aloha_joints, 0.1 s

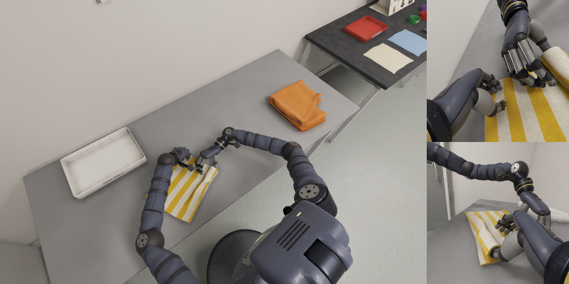R joints 42 46 -52 77 135 -68 -57, 496 -143 830, -34 62 -71, 42 77 47, 48, tips 14 16 124, 21 78 125, 4 78 125, -12 78 122, -28 80 110. L joints 72 4 -78 58 80 -53 -17, 616 -107 821, 0 0 -100, -40 92 0, 26, tips 16 -26 124, 22 -67 125, 4 -67 125, -13 -67 122, -28 -69 109. Torso joints 626. Base. Camera 178 139 1817, 36 -37 -86, -72 -69 0
[1.255, 0.071, -1.368, 1.017, 1.392, -0.929, -0.303, 0.27, 0.016, -0.026, 0.124, 0.022, -0.067, 0.125, 0.004, -0.067, 0.125, -0.013, -0.067, 0.122, -0.028, -0.069, 0.109, 0.739, 0.795, -0.909, 1.351, 2.348, -1.178, -0.997, 0.50, 0.014, 0.016, 0.124, 0.021, 0.078, 0.125, 0.004, 0.078, 0.125, -0.012, 0.078, 0.122, -0.028, 0.080, 0.110, 0.626, 0.000, 0.000, 0.000]

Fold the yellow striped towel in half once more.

[1.254, 0.064, -1.364, 0.994, 1.398, -0.930, -0.320, 0.28, 0.015, -0.026, 0.125, 0.021, -0.067, 0.125, 0.004, -0.068, 0.125, -0.013, -0.067, 0.122, -0.028, -0.069, 0.109, 0.737, 0.791, -0.910, 1.342, 2.348, -1.182, -1.004, 0.56, 0.010, 0.009, 0.125, 0.021, 0.078, 0.125, 0.004, 0.078, 0.125, -0.012, 0.078, 0.122, -0.028, 0.081, 0.110, 0.626, 0.000, 0.000, 0.000]
